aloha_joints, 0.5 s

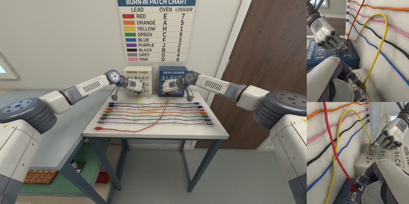R joints 97 30 -98 66 119 -36 -85, 761 -91 54, 71 5 -71, -7 100 -1, 0, tips 16 38 123, 16 58 125, 7 45 63, -10 43 56, -22 42 51. L joints 92 31 -87 65 113 -42 -87, 761 99 58, 70 -8 -71, 11 99 0, 0, tips 17 -38 124, 16 -58 125, 6 -45 63, -10 -43 56, -22 -41 51. Torso joints 519. Base. Head 0 34. Camera 136 0 399, 83 0 -56, 0 -100 0
[1.607, 0.534, -1.523, 1.132, 1.977, -0.740, -1.523, 0.00, 0.017, -0.038, 0.124, 0.016, -0.058, 0.125, 0.006, -0.045, 0.063, -0.010, -0.043, 0.056, -0.022, -0.041, 0.051, 1.698, 0.517, -1.705, 1.153, 2.069, -0.634, -1.486, 0.00, 0.016, 0.038, 0.123, 0.016, 0.058, 0.125, 0.007, 0.045, 0.063, -0.010, 0.043, 0.056, -0.022, 0.042, 0.051, 0.519, 0.000, 0.000, 0.000, 0.001, 0.599]

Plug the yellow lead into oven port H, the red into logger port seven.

[1.560, 0.464, -1.441, 0.950, 2.056, -0.839, -1.727, 0.00, 0.020, -0.073, 0.106, 0.023, -0.023, 0.105, 0.006, -0.045, 0.062, -0.010, -0.043, 0.056, -0.021, -0.041, 0.052, 1.628, 0.456, -1.600, 0.966, 2.152, -0.756, -1.699, 0.00, 0.020, 0.071, 0.106, 0.023, 0.022, 0.105, 0.006, 0.045, 0.063, -0.010, 0.043, 0.057, -0.021, 0.042, 0.051, 0.519, 0.000, 0.000, 0.000, -0.001, 0.600]
